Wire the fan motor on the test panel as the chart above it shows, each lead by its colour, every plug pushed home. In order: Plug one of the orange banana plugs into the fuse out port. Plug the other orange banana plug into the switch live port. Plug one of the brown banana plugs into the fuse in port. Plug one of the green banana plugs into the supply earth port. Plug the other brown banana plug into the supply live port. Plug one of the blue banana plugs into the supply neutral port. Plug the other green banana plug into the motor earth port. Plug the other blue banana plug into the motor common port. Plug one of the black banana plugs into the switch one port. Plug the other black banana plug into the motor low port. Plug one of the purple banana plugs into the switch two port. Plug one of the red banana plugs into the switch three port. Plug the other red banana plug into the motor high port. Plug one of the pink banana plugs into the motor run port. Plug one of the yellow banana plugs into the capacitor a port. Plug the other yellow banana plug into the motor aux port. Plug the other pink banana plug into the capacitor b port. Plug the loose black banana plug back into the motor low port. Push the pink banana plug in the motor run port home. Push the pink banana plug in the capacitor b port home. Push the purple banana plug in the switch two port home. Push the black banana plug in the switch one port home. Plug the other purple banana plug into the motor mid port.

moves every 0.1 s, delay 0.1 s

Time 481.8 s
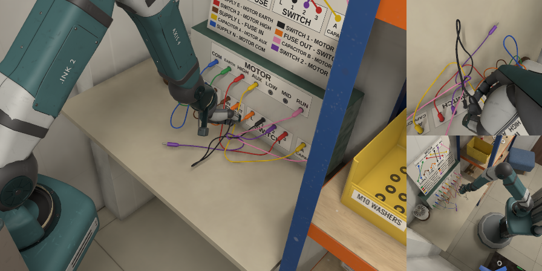C544 R527685460586548519450569553000t518536605i519556607m506545563e468562404

R536501531494494499500
R531503527496496499500
R525503522497497499500
R518503515498498499500
R512501510499499500500
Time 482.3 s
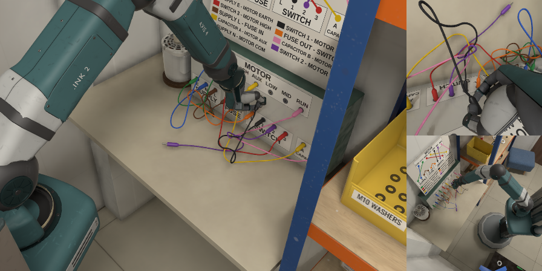C544 R542686474585548521448574543000t518536605i519556607m506545563e474572409

R506500505499499500500t502513494i503487492
R501500502t502509496i502490494m500500499
Rt501506497i501492496
hold
R500500500
